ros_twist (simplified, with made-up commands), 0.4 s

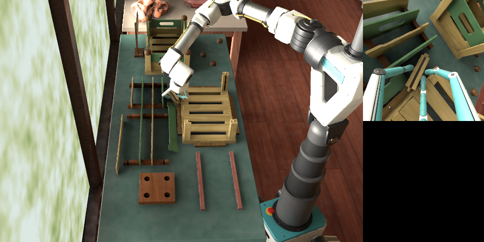R 408 -542 37, -13 -52 -84, -98 -4 18, 27, tips 0 -38 199, 9 6 199, -10 5 199. Base. Camera 949 829 1328, -27 -65 -71, -93 36 2

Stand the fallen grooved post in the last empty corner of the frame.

twist: {linear: {x: -0.003, y: 0.000, z: -0.009}, angular: {x: 0.00, y: 0.00, z: 0.00}}
gripper: {position: 0.027}
thumb: {thumb_x: 0.000, thumb_y: 0.000, thumb_z: 0.000}
index: {index_x: 0.000, index_y: 0.000, index_z: 0.000}
middle: {middle_x: 0.000, middle_y: 0.000, middle_z: 0.000}
cmd_vel: {linear: {x: 0.000, y: 0.000}, angular: {z: 0.000}}
